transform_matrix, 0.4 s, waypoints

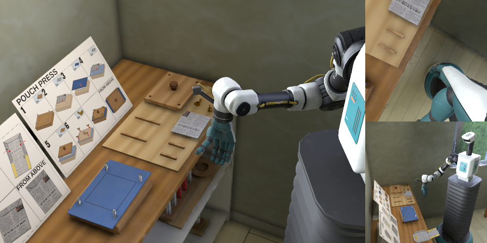R 352 -316 889, 49 56 -67, -41 -52 -75, 96, tips 15 -27 114, 21 120 115, 4 119 117, -12 121 113, -28 111 97. Base. Camera 485 859 2001, -4 -77 -63, -100 7 -1
matrix: 0.766 -0.415 0.491 0.352 -0.642 -0.521 0.563 -0.316 0.022 -0.746 -0.665 0.889; gripper: 0.096; thumb: 0.015 -0.027 0.114; index: 0.021 0.120 0.115; middle: 0.004 0.119 0.117; ring: -0.012 0.121 0.113; little: -0.028 0.111 0.097
base: 0.000 0.000 0.000

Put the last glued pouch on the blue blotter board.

matrix: 0.898 -0.215 0.385 0.355 -0.397 -0.774 0.493 -0.369 0.192 -0.596 -0.780 0.891; thumb: 0.015 -0.019 0.119; index: 0.021 0.112 0.121; middle: 0.004 0.112 0.122; ring: -0.012 0.113 0.119; little: -0.028 0.109 0.098
